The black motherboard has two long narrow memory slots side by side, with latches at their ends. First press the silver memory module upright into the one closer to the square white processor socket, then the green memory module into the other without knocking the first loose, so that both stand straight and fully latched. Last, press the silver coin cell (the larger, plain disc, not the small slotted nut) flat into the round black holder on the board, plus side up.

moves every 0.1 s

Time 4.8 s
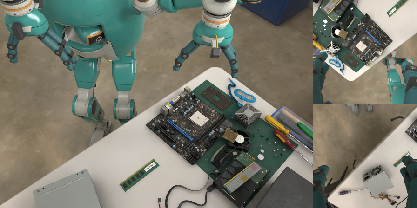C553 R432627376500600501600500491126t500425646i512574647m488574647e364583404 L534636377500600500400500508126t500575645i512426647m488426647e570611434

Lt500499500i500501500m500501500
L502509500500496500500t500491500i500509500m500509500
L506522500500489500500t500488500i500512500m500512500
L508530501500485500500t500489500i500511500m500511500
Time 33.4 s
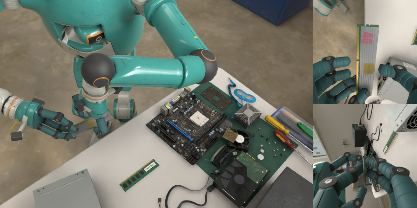C553 R446667350592529476471596506000t500491645i512509646m488508646e329638404 L456670357475597507559521422043t500531630i512471631m488471630e532642386

hold
hold
L504484499e503482500
L508470498e505472501
L506476499
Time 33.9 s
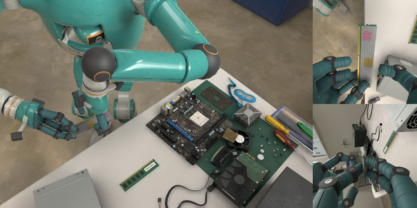C553 R446667350592529476471596506000t500491645i512509646m488508646e329638404 L458663357475597507559521422042t500530630i512471631m488471630e534636386

L502492500
hold
hold
hold
Lt500505506i500495506m500495506
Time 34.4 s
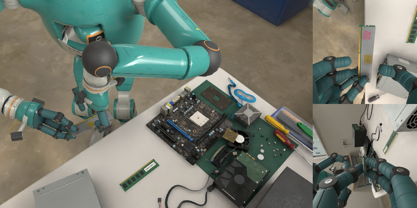C553 R446667350592529476471596506000t500491645i512509646m488508646e329638404 L458661357475597507559521422042t500530630i512471631m488471630e534634386

Lt500514512i500481514m500481514
Lt500534516i500465516m500465516
Lt500534511i500462510m500462510
Lt500528504
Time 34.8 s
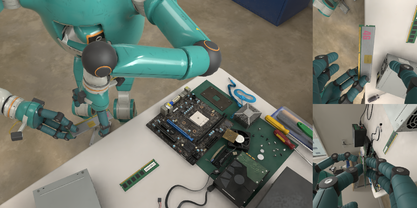C553 R446667350592529476471596506000t500491645i512509646m488508646e329638404 L458661357475597507559521422105t500560647i512438648m488438647e534634386

Lt500515499i500488499m500488499
hold
hold
R500500500495499501500 L503488499t500496500i500504500m500504500e502485501
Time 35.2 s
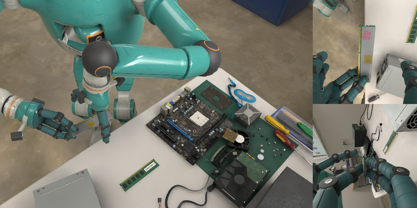C553 R446667350592529476471596506000t500491645i512509646m488508646e329638404 L459661357475597507559521422126t500575646i512426647m488426646e534634386

R500500500490498502500m500482491 L507476498t500488500i500512500m500512500e503477502
R500500501488498502500 L508475497500501501500m500512500e504482503
R500500500488498502500 L508481497499503502500t500491499i500510499m500511499e504491503
R500500500488498502500 L508487497498505505500t500493499i500511499m500511499
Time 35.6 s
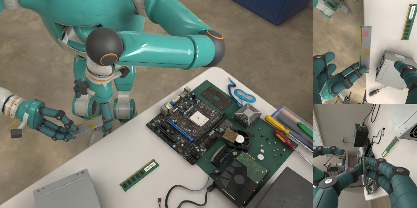C553 R446667350592528473468594487000t500491645i512509646m488508646e329640404 L462651355473596506556521420104t500562646i512440647m488441646e535627387

R500500500488498502500 L508492497497507507500t500494500i500511500m500512500
R500501501489498502500 L509498497497507508500t500494500i500512500m500513500
R500500500489498502500 L508500496497508508500t500494500i500513500m500513500
R500500499488498502500 L508501496497508508500t500493500i500512500m500512500
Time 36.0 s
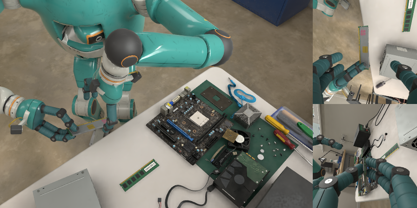C553 R446667350592526472466589471000t500491645i512509646m488508646e328641405 L465650354462592506544523413082t500554646i512455646m488456646e540629390

R500500500488498502500 L507501496497508508500t500492500i500512500m500512500
R500501500488498502500 L508502496497507508500t500491500i500512500m500512500
R500501500488499502500 L507502496497507508500t500491500i500512500m500512500
R500500500489499502500 L507501496497508508500t500490500i500512500m500512500
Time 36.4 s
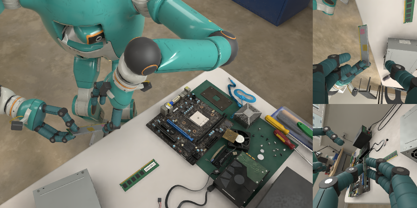C553 R446667350592523469464581454000t500491645i512509646m488508646e328644405 L468651352452587507531524408058t500544646i512468647m488470646e545632393

R499499500489498502500 L508501495497508508500t500491500i500512500m500511500
R499501500488498502500 L508502495497508508500t500489500i500505500m500505500
R500501500488498502500 L507504495497508508500t500488500i500505500m500504500
R501500500489498502500 L506506495497508509500t500488500i500503500
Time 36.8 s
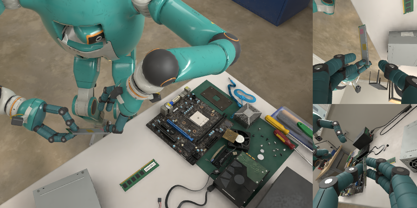C553 R446667350593521468463570439000t500491645i512509646m488508646e327647406 L471652350442581509516522404037t500531646i512477647m488477646e548636396

R500501500489498502500 L505508495497507509500t500497500i500501500m500501500
R500500500488498502500 L505510494497507508500t500497498i500505499m500504499
R500501500488498502500 L504511494497508508500t500496500i500501500m500501500
R500500500488498502500 L504513493497508508500t500496500i500502500m500501500
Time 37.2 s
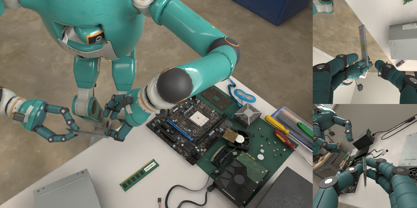C553 R446667350593518468463557427000t500491645i512509646m488508646e328652407 L473656348434574513502519402029t500526645i512480646m488480646e550641398

R499501500489498502500 L504514493497508508500t500495500i500501500m500501500
R500500500489498502500 L504514493497508508500t500497500i500499500m500499500
R500500500488498502500 L504514493497507508500t500497499i500501500m500502500
R500500500488498502500 L504514493497507508500t500499500i500499500m500499500
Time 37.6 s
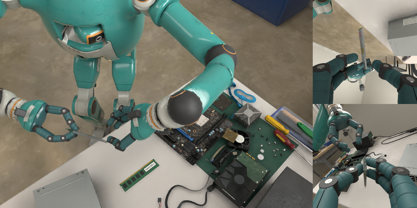C553 R446667350593515468464542417000t500491645i512509646m488508646e328657409 L475662345427566518489514402025t500522645i512480646m488480646e549648398

R500501500489498502500 L504514493497508508500
R500500500488498502500 L503515493497508508500
R500501500488498502500 L503514493496507508500
R500500499489498502500 L500514495496507508500
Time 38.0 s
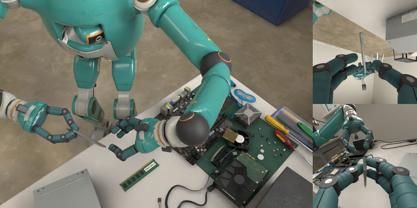C553 R446667350594512468466525410000t500491645i512509646m488508646e329664411 L476668342421557523476507403025t500522645i512479646m488479646e546653397

R500500500489498502500 L496515497497507508500
R499501500488498502500 L491516500498505505500
R500501500488498502500 L486516502
R500500500488498502500 L480517505500501500500
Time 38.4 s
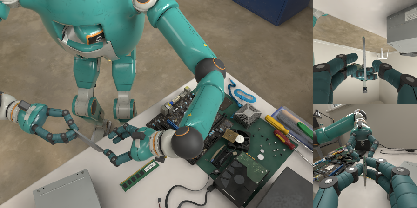C553 R446667350595510469468508406000t500491645i512509646m488508646e331670412 L471675342420553527470503405026t500522645i512479646m488479646e542658396

R500500500489499502500 L478516507
R500500500493499501500 L485510505
R500500500
hold
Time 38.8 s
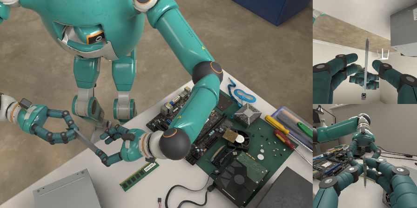C553 R446668350595509469469499405000t500491645i512509646m488508646e332673414 L466679344420553527469503405026t500522645i512479646m488479646e541661396

hold
L496504500501501500500
L492508499502501500500
L490509500
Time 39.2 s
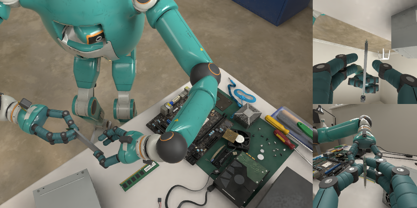C553 R446667350595509469469499405000t500491645i512509646m488508646e332673413 L464681344420553529469504405026t500522645i512479646m488479646e539662395

L490508502
L490507503
L491506503
L494504502
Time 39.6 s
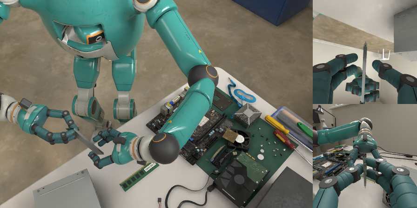C553 R446667350595509469469499405000t500491645i512509646m488508646e332673413 L460684345420553529469504405026t500522645i512479646m488479646e538664395

hold
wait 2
Lt500496500i500504500m500504500
hold
Lt500496500i500504500
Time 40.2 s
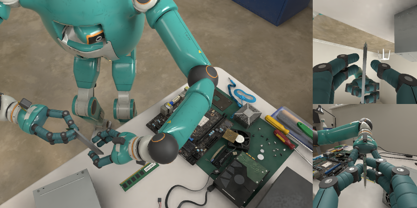C553 R446667350595509469469499405000t500491645i512509646m488508646e332673413 L460684345420553529469504405019t500519645i512482646m488482646e538664395

Lt500496500i500505500m500504500
Lt500496500m500504500
Lt500496500i500505500m500504500
Lt500496500i500505500m500504500
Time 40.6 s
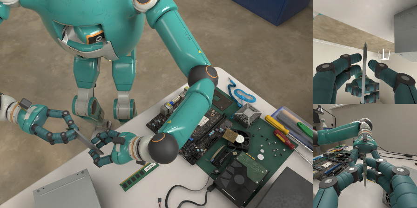C553 R446667350595509469469499405000t500491645i512509646m488508646e332673414 L460684345420553529469504405010t500514645i512487646m488486646e538664395

Lt500496500i500505500m500504500
Lt500496500i500505500m500504500
Lt500496500i500505500m500504500
Lt500501500i500500499m500504500
Lt500501500i500500499m500504500
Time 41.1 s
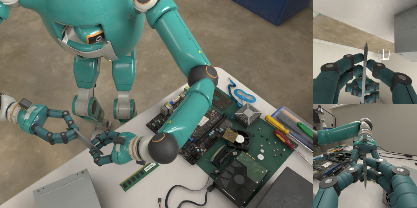C553 R446667350595509469469499405000t500491645i512509646m488508646e332673414 L460684345420553529469504405004t500511646i512491647m488490647e538664395

Lt500495498i500505498m500502499
Lt500485494i500512496m500508496
Lt500478489i500517493m500514493
Lt500477487i500518491m500516492
